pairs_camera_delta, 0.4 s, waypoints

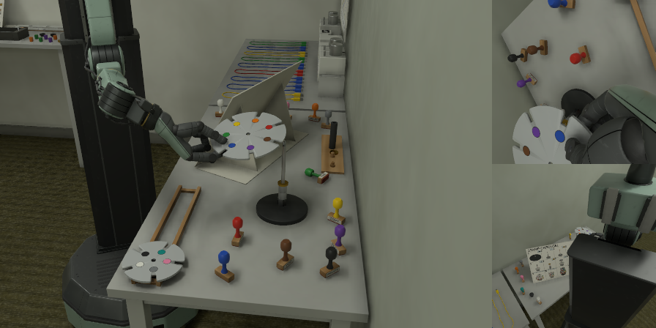R -57 -71 1179, 95 -20 22, 14 96 26, 0, tips 28 69 138, 28 87 150, 5 77 147, -13 48 80. Base. Camera 728, 0 -88 -47

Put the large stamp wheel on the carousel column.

position x=+88 y=-19 z=-17 rotation rx=-11.4 ry=-12.2 rz=+1.5 thumb thumb_x=+0 thumb_y=+20 thumb_z=-14 index index_x=+0 index_y=-16 index_z=-3 middle middle_x=+1 middle_y=-10 middle_z=-4 ring ring_x=+0 ring_y=+0 ring_z=+0 | base forward=-1 left=+0 turn_left=+0.0
